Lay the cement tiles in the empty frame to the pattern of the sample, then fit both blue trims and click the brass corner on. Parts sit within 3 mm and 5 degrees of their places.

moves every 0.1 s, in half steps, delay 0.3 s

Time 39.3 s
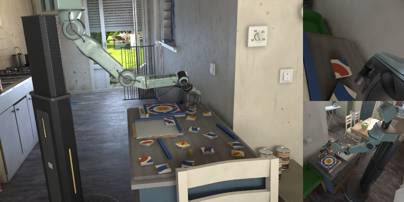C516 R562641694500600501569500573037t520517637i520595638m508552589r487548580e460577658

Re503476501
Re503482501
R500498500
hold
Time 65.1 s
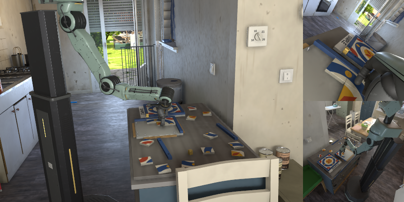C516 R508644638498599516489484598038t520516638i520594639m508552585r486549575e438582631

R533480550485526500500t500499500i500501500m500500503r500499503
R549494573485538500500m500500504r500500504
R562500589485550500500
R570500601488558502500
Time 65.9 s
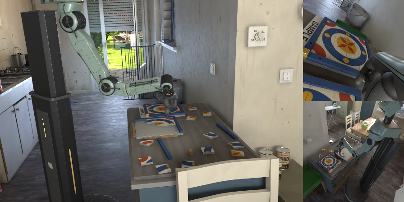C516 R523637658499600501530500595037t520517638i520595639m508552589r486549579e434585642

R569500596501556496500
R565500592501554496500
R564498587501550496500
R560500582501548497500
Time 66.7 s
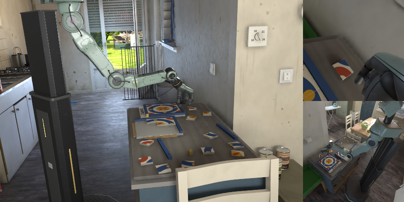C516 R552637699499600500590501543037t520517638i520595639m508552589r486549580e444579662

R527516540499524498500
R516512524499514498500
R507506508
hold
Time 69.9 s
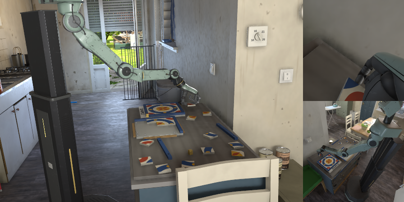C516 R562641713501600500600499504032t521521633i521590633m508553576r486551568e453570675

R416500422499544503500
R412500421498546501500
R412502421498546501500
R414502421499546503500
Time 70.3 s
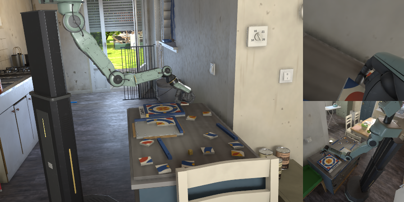C516 R549636701500600501598500481032t521521633i521590633m508554575r486552568e438581669

R416502422499546503500
R416502422499546503500
R414502421499546503500
R414500421499546503500
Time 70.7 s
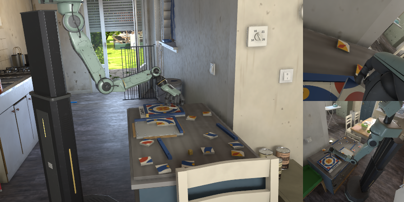C516 R530636684501600501586500449032t521521633i521590633m508554575r486552568e422589663

R414500421499546503500
R414502421499546503500
R414502421497546503500
R414502423497546503500
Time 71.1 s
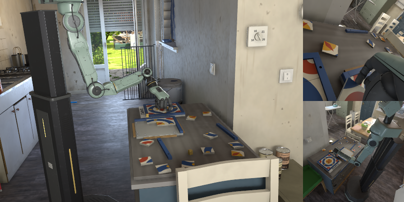C516 R511636667501600501564500423032t521521633i521590633m508554575r486552568e409593657

R422508426499544503500
R431516434499538503500
R447518452498528501500
R467518469498518501500
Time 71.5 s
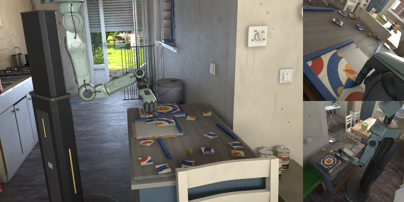C516 R492636650500600501534500406032t521521633i521590633m508554575r486552568e397595652

R484512484499510503500
hold
hold
hold
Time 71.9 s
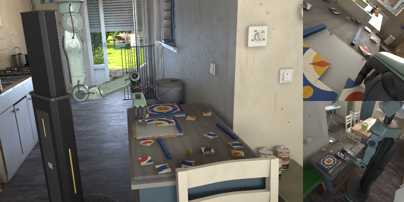C516 R480640639501600501513501401032t521521633i521590633m508554575r486552568e389595649

R500516500502502499500
R500530500504502501500
R500528500
R502518499
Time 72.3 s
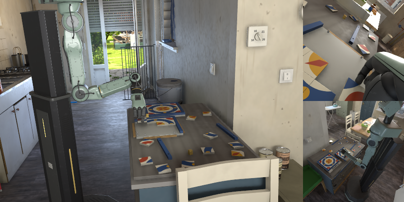C516 R480640638500600500511500401032t521521633i521590633m508554575r486552568e389595649

R503510501
R504504501t500506499i500495500
R504498501t500502500i500498500
R502494499t500500501i500500501
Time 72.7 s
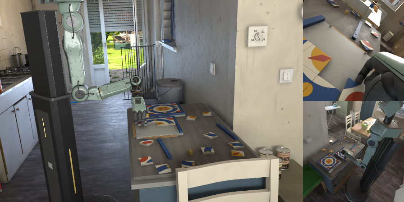C516 R480646638499600502510502401032t521521633i521590633m508554575r486552568e389595649

R500492500t500499502i500500501
R500492500504500499500t499499502i500501502
R497490497515500501500t499499503i499501503
R492488496527500504500i499502504m500499503r500499502
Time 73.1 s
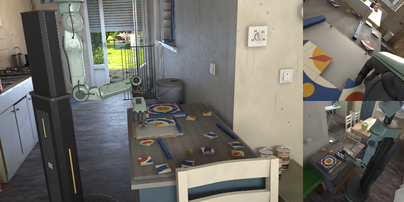C516 R480646638499600502510502401033t520521633i521591633m508554575r486552568e389595649

R494488500526498502500t500498502i499502503m500498508r500498506
R497492509519498500500m500498509r500499506
R499498523509500501500m500499508r500499507
R496500535m500501505r500499505
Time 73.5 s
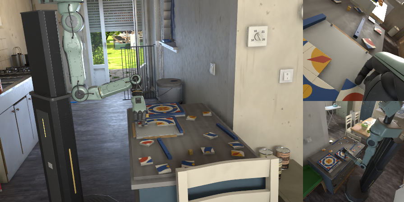C516 R480644638498599513510513401035t519519636i520593637m508554576r486551568e389595649

R497500537m500501503
R498500532
R499500523
R498500513
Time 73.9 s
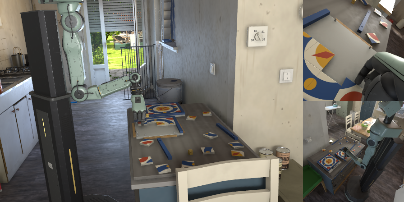C516 R479643643498598521511522403037t520518637i520594639m508552586r486549577e389595649

hold
Ri500499500
hold
hold
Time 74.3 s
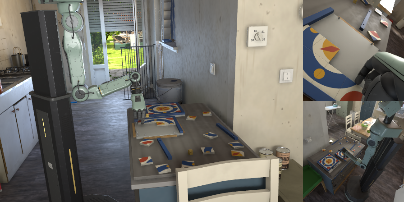C516 R479643648498598521511521403038t519518637i520596639m508552588r486549578e389595649

R499488498
R502476493i500498500
R506470486493500498500
R511474475485502499500i500499500m500500501r500500501
R521484455481502500500i500501500r500499502
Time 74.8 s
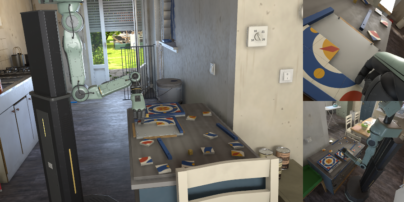C516 R478642648497598521511522403037t519518637i520595639m508553588r486549578e389595649

R530496431480504498500i500501500m500500502
R539500412480504498500t501500500m500500501r500500501
R545500399480504498500
R547500392487506498500
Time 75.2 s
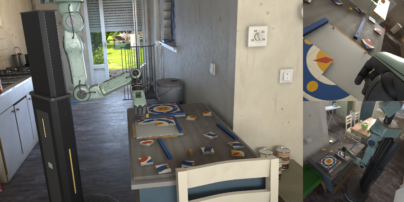C516 R481637642498599513510513401037t519517637i520594639m508552588r486549579e392595650

R547500390496506499500
R547498390497506499500
R547498390497506499500
R547500390497506499500
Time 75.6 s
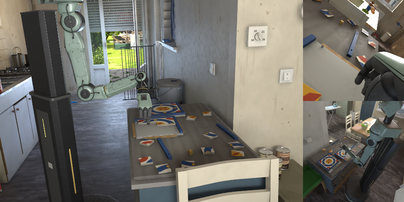C516 R490637620499600501507501400037t520518637i520595639m508552589r486548580e400595650

R545500391
R542500401497504499500
R536498417497504499500
R525498441
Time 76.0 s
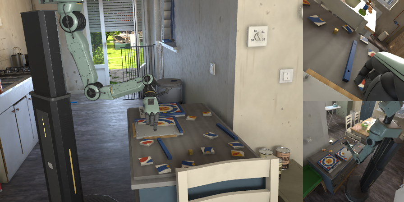C516 R500637597499600501502501400037t520518637i520595639m508552589r486549580e413593645

R514500464499502498500
R505500484
hold
R500500500497500499500
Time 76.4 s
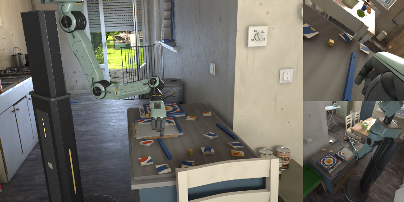C516 R508637578499600501500501400037t520518637i520595639m508552589r486549580e424589638

hold
hold
hold
hold
